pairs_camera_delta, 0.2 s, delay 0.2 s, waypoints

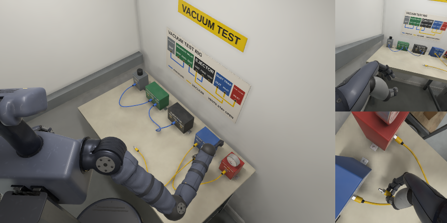R 151 263 1290, -45 -5 89, 37 90 24, 7, tips 14 36 124, 23 60 126, 6 58 125, -10 43 56, -22 42 51. L -649 152 1282, 71 57 41, -38 80 -46, 26, tips 15 -26 124, 24 -67 125, 6 -67 125, -10 -40 66, -22 -39 60. Base. Camera 1246, 1 -61 -79

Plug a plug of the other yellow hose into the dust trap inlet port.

R: position x=+24 y=-12 z=+19 rotation rx=-1.0 ry=-0.1 rz=-0.4 grip=-7 thumb thumb_x=+4 thumb_y=+23 thumb_z=-10 index index_x=-2 index_y=-13 index_z=-4 middle middle_x=+0 middle_y=-10 middle_z=-5 ring ring_x=+0 ring_y=+0 ring_z=+0 little little_x=+1 little_y=-1 little_z=+0 | L: position x=+1 y=+0 z=+0 rotation rx=-0.4 ry=+0.1 rz=-0.1 grip=+1 thumb thumb_x=+0 thumb_y=+0 thumb_z=+0 index index_x=+0 index_y=+0 index_z=+0 middle middle_x=+0 middle_y=+0 middle_z=+0 ring ring_x=+0 ring_y=+0 ring_z=+0 little little_x=+0 little_y=+0 little_z=+0 | base forward=+0 left=+0 turn_left=+0.1
